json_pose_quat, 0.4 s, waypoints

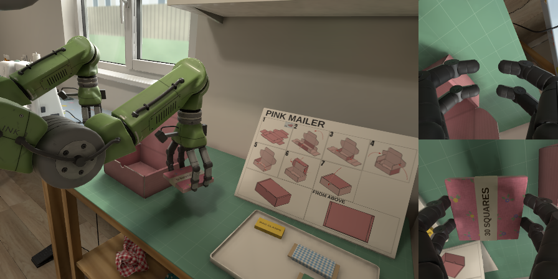R 442 -191 105, 3 -2 -100, 20 98 -1, 93, tips 19 -56 147, 18 53 147, -18 54 147, -18 -56 147. L 404 228 133, 10 4 -99, 48 87 8, 21, tips 19 19 131, 18 -18 130, -18 -19 130, -18 19 130. Base. Camera 8 -584 417, 75 57 -33, 63 -77 9
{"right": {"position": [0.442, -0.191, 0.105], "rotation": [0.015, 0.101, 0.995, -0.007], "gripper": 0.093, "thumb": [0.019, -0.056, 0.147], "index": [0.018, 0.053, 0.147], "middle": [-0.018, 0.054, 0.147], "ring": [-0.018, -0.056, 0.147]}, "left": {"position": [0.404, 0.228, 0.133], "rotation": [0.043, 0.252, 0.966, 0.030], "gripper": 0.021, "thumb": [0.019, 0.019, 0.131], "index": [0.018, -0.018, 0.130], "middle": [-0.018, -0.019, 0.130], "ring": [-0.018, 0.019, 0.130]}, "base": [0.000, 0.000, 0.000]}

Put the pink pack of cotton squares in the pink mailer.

{"right": {"position": [0.450, -0.032, 0.111], "rotation": [0.015, -0.011, 1.000, -0.001], "gripper": 0.079, "thumb": [0.019, -0.042, 0.147], "index": [0.018, 0.031, 0.146], "middle": [-0.018, 0.032, 0.146], "ring": [-0.018, -0.032, 0.146]}, "left": {"gripper": 0.022, "index": [0.018, -0.019, 0.130]}}
